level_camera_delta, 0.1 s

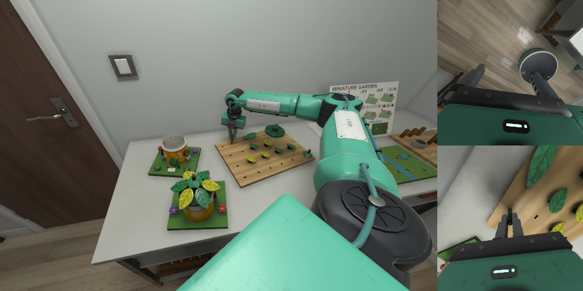R 72 526 651, 0 100 0, 93 0 -37, 11. L -584 282 -151, 0 100 0, 79 0 61, 110. Base. Head -38 42. Camera 596, 0 67 74, 100 0 0

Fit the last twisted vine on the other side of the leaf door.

R499495501500500500489 L500500500 B500500500
